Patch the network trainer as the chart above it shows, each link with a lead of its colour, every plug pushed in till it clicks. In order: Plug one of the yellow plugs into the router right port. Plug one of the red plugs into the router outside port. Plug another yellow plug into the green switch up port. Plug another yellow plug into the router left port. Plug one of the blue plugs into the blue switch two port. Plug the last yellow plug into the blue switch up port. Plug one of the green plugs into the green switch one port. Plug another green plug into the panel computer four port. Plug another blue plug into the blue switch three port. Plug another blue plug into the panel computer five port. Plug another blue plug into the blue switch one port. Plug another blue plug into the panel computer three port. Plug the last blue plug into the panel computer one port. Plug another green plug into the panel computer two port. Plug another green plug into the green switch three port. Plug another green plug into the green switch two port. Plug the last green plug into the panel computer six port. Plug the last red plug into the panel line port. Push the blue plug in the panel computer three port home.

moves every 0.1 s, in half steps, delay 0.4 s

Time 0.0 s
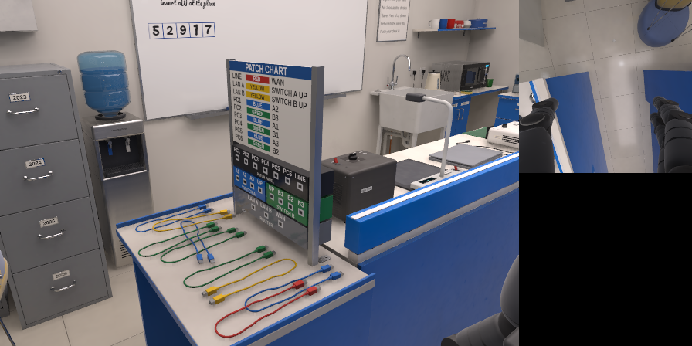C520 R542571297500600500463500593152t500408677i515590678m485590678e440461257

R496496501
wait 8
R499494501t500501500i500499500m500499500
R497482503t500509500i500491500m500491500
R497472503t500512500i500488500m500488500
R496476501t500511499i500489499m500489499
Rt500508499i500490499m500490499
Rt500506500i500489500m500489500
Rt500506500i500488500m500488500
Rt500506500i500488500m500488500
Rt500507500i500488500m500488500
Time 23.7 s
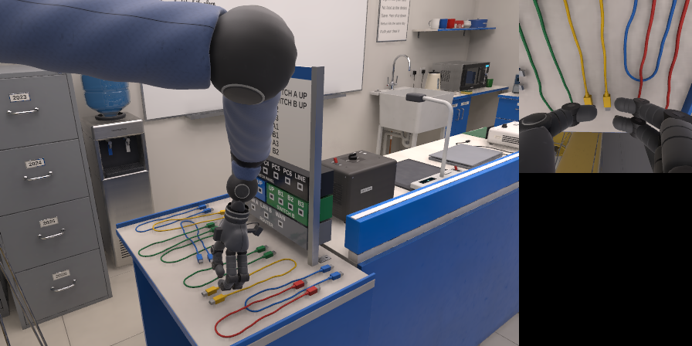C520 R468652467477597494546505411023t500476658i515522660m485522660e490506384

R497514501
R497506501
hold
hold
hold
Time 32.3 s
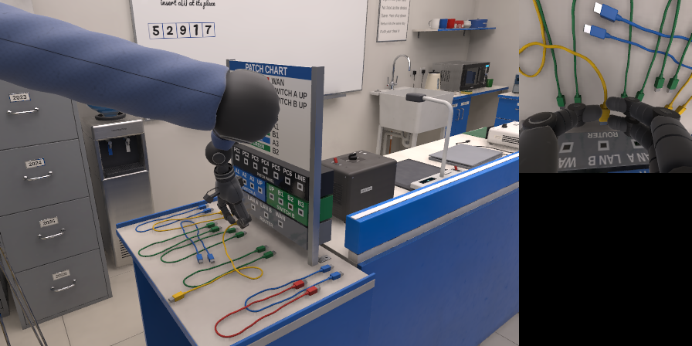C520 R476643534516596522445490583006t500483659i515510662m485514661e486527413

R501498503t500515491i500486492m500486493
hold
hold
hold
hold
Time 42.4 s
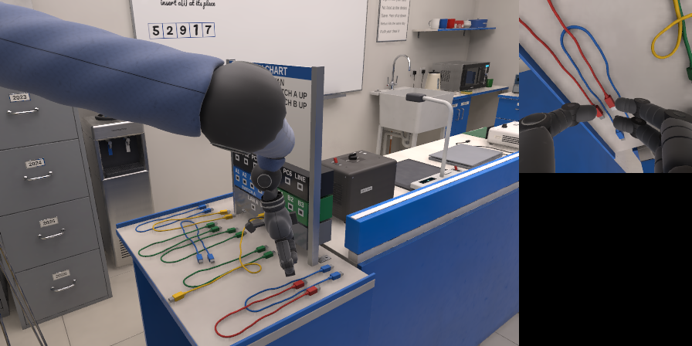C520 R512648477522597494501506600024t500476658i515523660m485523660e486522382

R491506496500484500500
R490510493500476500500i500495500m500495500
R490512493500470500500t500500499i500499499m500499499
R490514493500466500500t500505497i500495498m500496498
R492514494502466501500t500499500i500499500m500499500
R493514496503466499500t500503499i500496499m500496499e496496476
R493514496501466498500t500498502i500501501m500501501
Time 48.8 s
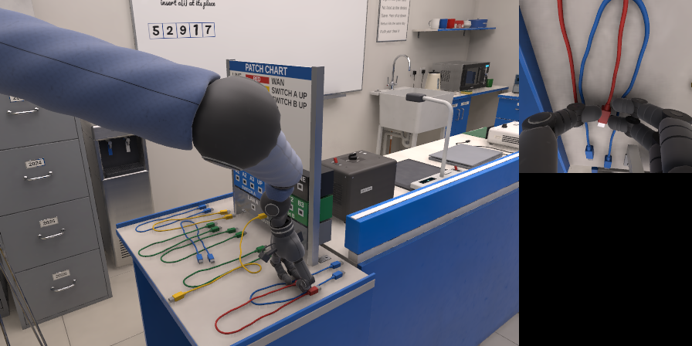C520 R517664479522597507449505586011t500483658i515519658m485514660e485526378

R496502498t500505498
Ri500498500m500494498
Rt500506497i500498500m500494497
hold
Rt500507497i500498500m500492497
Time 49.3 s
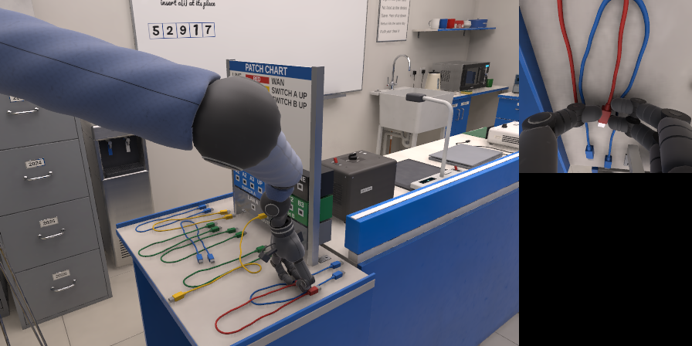C520 R517664479522597507449505586010t500483658i515517658m485515660e485526378

hold
Rt500508496i500497499m500491496
hold
Rt500509495i500496499m500490495
hold
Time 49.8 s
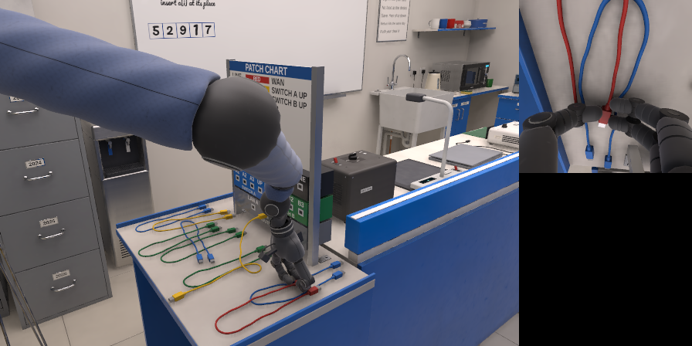C520 R517664479522597507449505586008t500484658i515515658m485515661e484526378

hold
Rt500510494i500495498m500488494
hold
Rt500511494i500494498
hold
R497494501
R497490501
R496488503
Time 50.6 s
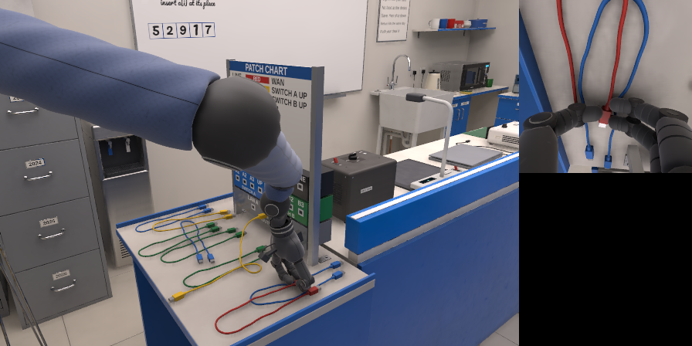C520 R517664479522597507449505586008t500484658i515515658m485515661e484526378

R493490510
R490494515t500512494m500486493
R491498518
R494504513i500498499m500483491
R495508506
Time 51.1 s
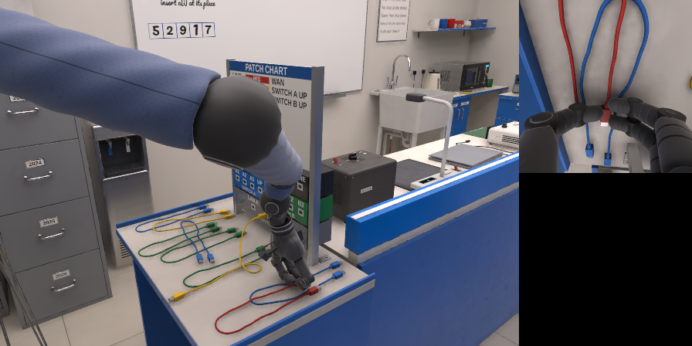C520 R517663479522597507449505586006t500485658i515511657m485516661e485525378

R496510503
hold
hold
R499498502
hold
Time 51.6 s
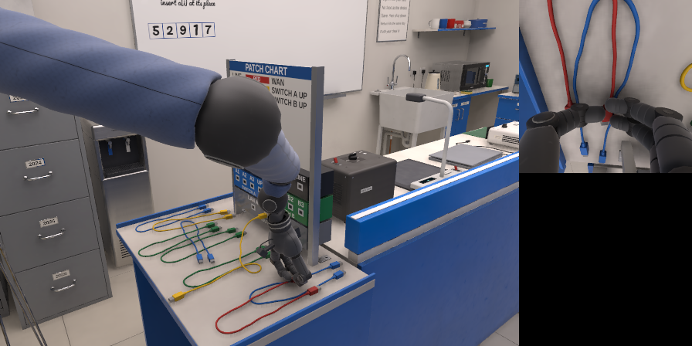C520 R516662482522597507449505586002t500488656i515508655m485518663e485526381

hold
hold
R496498498
hold
Rt500501502i500501502m500484490
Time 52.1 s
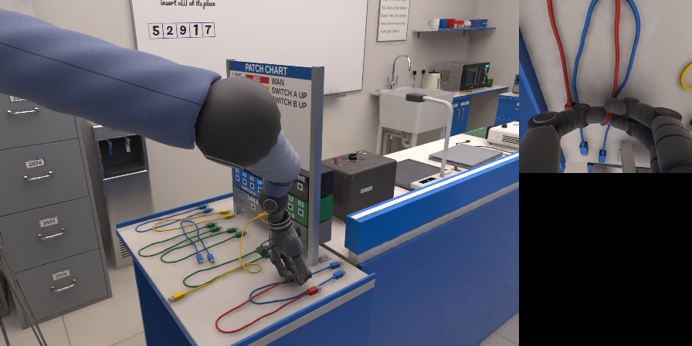C520 R516662483522597507449505586000t500491654i515507655m485518665e485526381

Rt500500503i500502503m500486491
Rt500498504i500504503m500488492
Rt500491506i500508504m500496494
Rt500484507i500513504m500504495
Rt500483507i500513504m500506495
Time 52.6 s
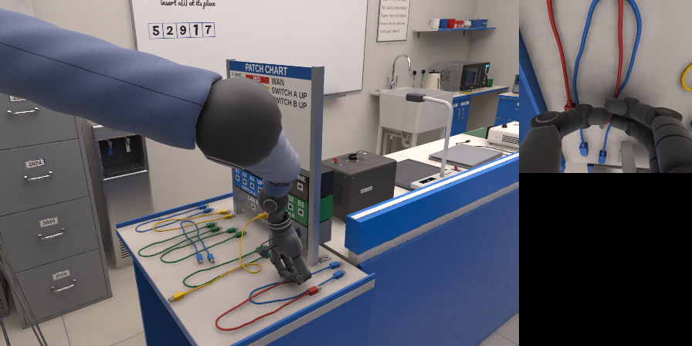C520 R516662482522597507449505586000t500494652i515507655m485517665e485526381

Rt500488503i500511503m500506497
Rt500495500i500505501m500503499
Ri500501501m500501500
hold
hold
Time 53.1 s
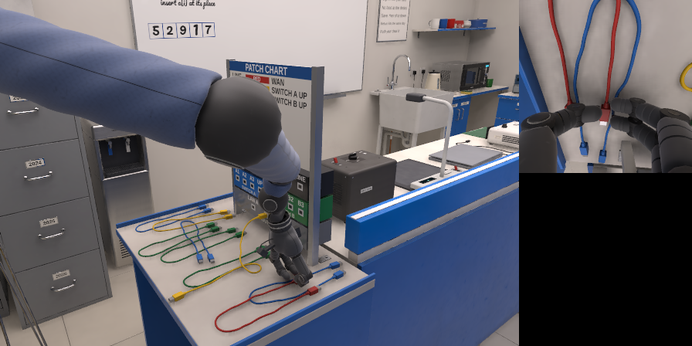C520 R516662482522597507449505586016t500481658i515518659m485519661e485526381

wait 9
R498496499
hold
hold
hold
hold
R497498501
R497500501
hold
hold
Rt500502500i500499499m500499500
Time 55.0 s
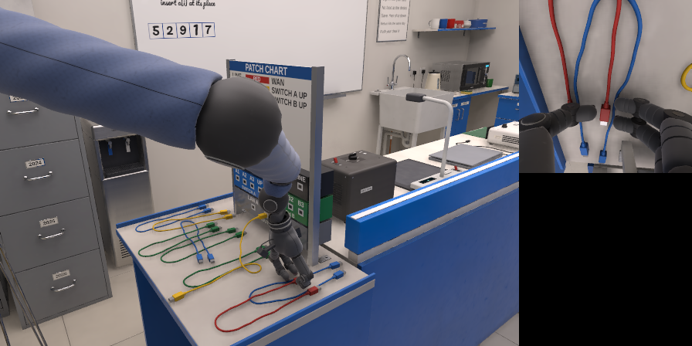C520 R516662482522597507449505586024t500475658i515522661m485523660e485526381

R499502502t500506500i500495499m500495500
R501508503i500495500
R500506504m500495500
Rt500503500i500500501m500495500
R498500499t500497500i500503501m500495500
Ri500503502m500495500
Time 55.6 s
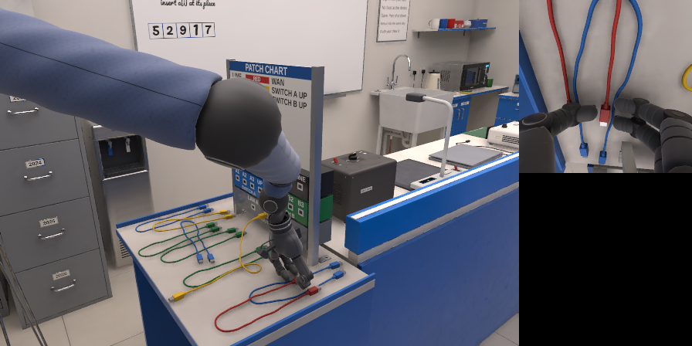C520 R517663482522597507449505586020t500478658i515521660m485521660e485527381

Rm500495500
Rm500495500
Rm500495500
Rt500505499i500500501m500498499
Ri500499501
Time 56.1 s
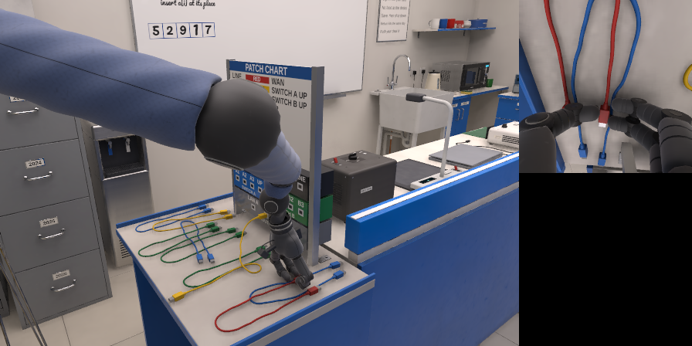C520 R517664483522597507449505586014t500479658i515518658m485514660e485527382

Rt500505499m500499498
Rt500505499i500499501m500497498
Ri500499501m500496498
R497498501t500505498i500498500m500495498
Rm500494497
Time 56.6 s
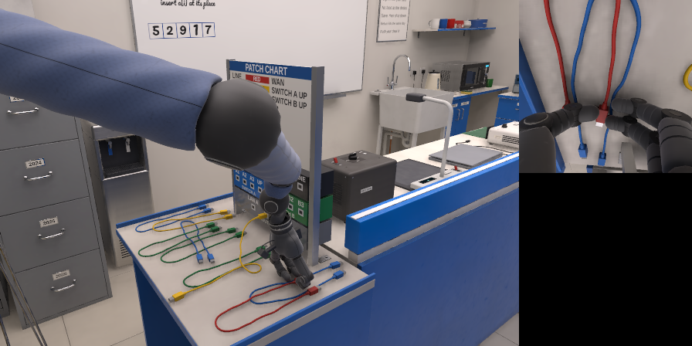C520 R517664483522597507449505586012t500480658i515518658m485511661e485527382

Rt500506497i500498500
hold
Rt500507497i500497500m500493497
Ri500497499m500492496
Rt500506497i500499500m500494497
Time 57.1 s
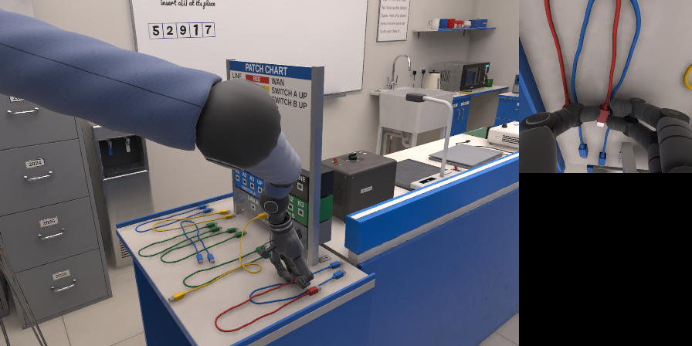C520 R517664483522597507449505586010t500481658i515516658m485512661e485527382

Rt500501498i500504500m500501498
Rt500496500i500508502m500508499
Rt500494501i500508502m500510500
R497498501t500494501i500508503m500509500
Rt500497500i500508503m500504500
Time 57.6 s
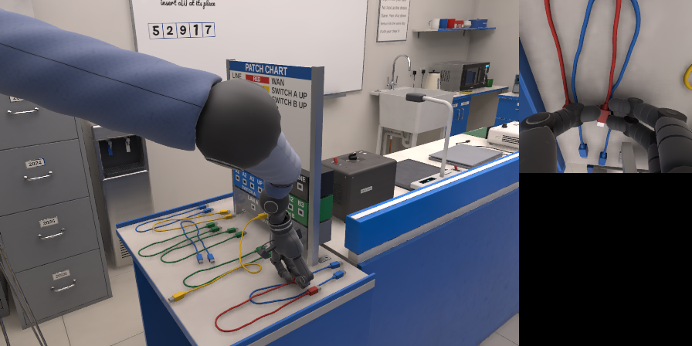C520 R517664483522597507449505586009t500481659i515514658m485512661e485527382

Ri500508504
Rt500501500i500508504
Ri500508504
Ri500508504
Ri500508504
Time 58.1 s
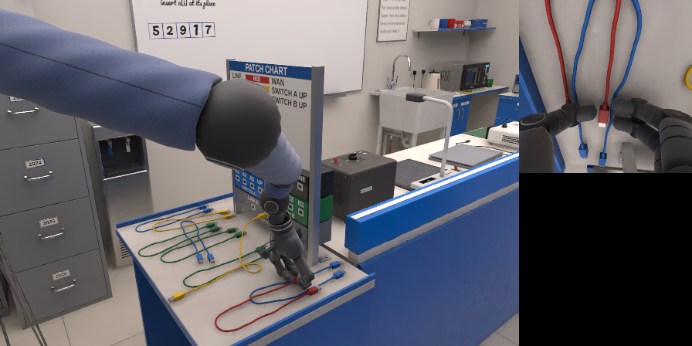C520 R517664483522597507449505586023t500475658i515519658m485522660e485527382

Ri500508505
Ri500508505
hold
Ri500509505
hold
Ri500509505
Ri500509506
Rt500501500i500508505m500499500
R496502503t500505500i500498502m500495500
R500502504i500496501
Rt500504500i500496501m500495500
R501500503t500503500i500496501m500495500
Rt500503500i500497501m500495500
Rt500498500i500497501m500495500
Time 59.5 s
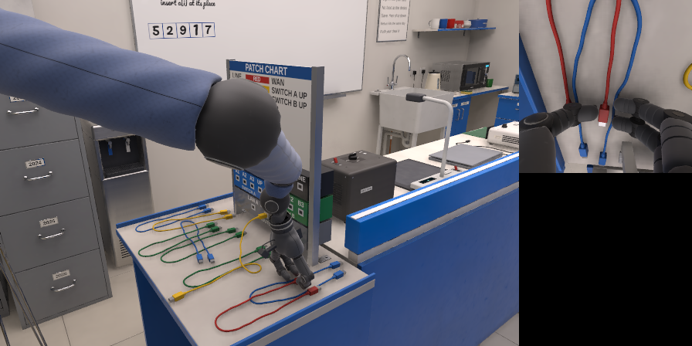C520 R517663483522597507449505586018t500479658i515520659m485520660e485527382

Rt500497500i500497501m500501500
Ri500496501m500501500
hold
Ri500496501
Ri500496501
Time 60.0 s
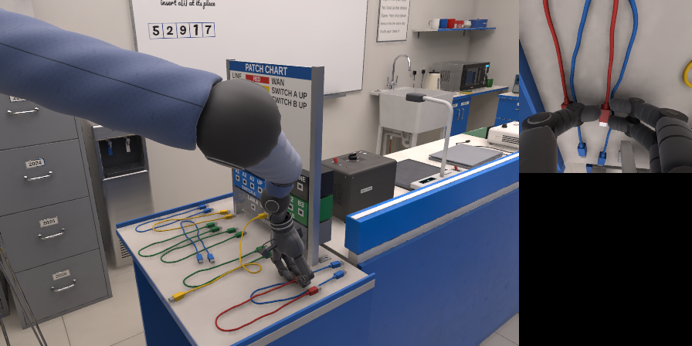C520 R517663484522597507449505586011t500481659i515515659m485514660e485527382

Ri500496501
Ri500496501
Ri500496501
Rt500505498i500499499m500497498
Rt500510496i500496497m500493497
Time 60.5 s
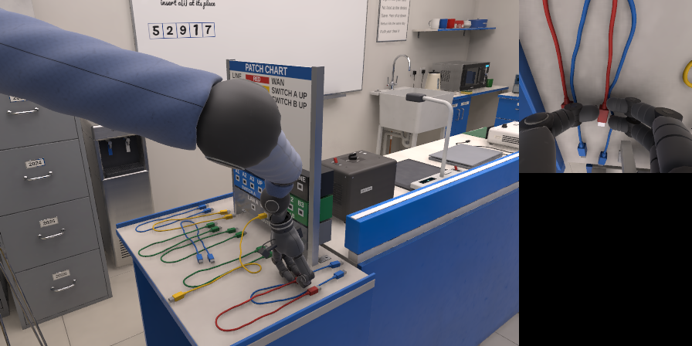C520 R517663484522597507449505586011t500479659i515510659m485515660e485527382

Rt500514493i500492495m500490495
R496502498
Rt500512494i500490495m500491496
hold
hold
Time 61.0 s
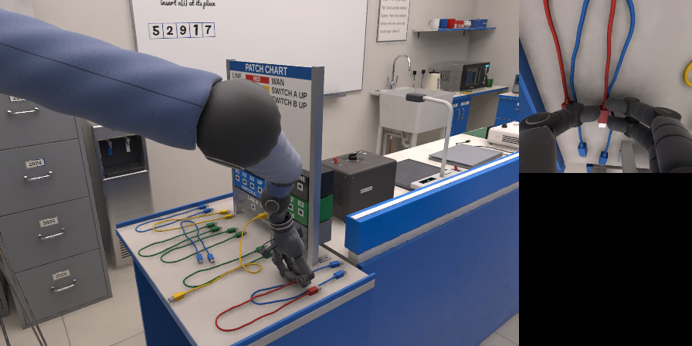C520 R518663483522597507449505586007t500481658i515509660m485513659e485527382

R498494499t500515492i500488494m500489495
R496490498t500518489i500485491m500486492
R496484498t500519488i500484490m500484491
R496476498i500483490
R497472501
R497472501
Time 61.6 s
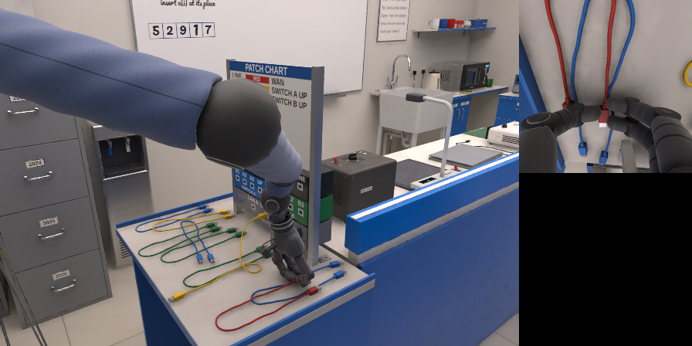C520 R518663483522597507449505586006t500483658i515510661m485514660e485527382

R497478501t500519488i500482489m500483490
R497484501
hold
hold
hold
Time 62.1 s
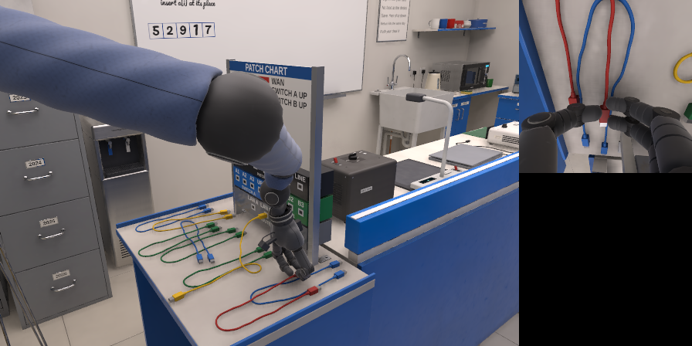C520 R517657483522597507449505586006t500483658i515510662m485514661e485525380

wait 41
R498496499
hold
hold
hold
hold
hold
hold
hold
hold
hold
hold
hold
hold
hold
R497488501
R495478502
R490466506
R482456514
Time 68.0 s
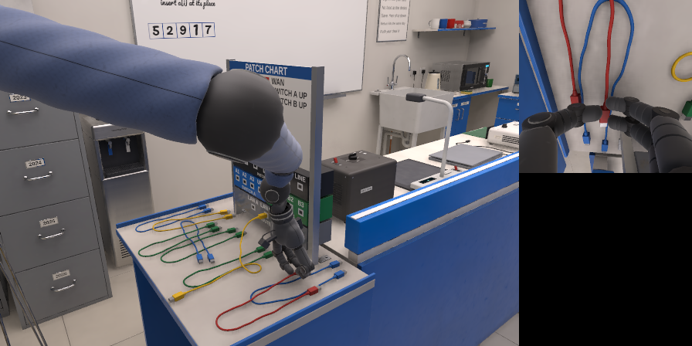C520 R518656483522597507449505586006t500484658i515509662m485514661e485524380

R468450524502498501500
R455450538505498504500e506482510
R442456550506496505500
R434464561508496506500
R433476570510496507500
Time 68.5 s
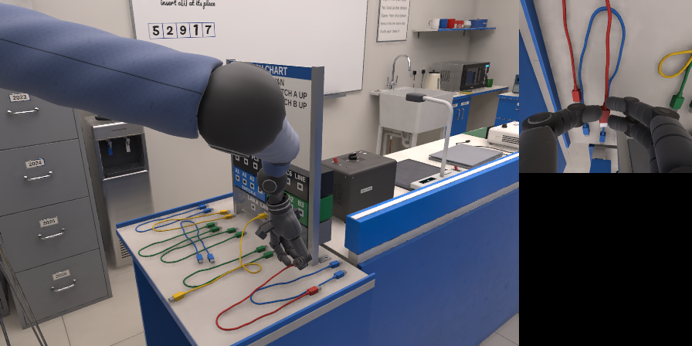C520 R515649485522597507449505586006t500484658i515509662m485514661e486521379

R435482575510494507500e502510532
R444492579510494507500e501514543
R454502585511496505500e500518549
R475510579507498504500
R498514568504498502500
